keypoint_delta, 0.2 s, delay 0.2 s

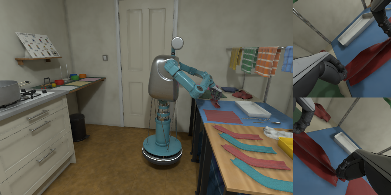R 676 459 1475, 0 100 0, 98 0 -18, 0, tips 13 41 125, 24 46 124, 5 50 126. L 714 462 1663, -1 100 0, -98 0 18, 0, tips 15 -46 122, 22 -52 124, 5 -53 124. Base. Camera 1322, 0 29 96, 100 0 0

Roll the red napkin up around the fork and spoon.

R481519504496500500505500499t504522492i496490495m500493496 L481519504499500499499500499t502491497i499509496m500504498 B500500500
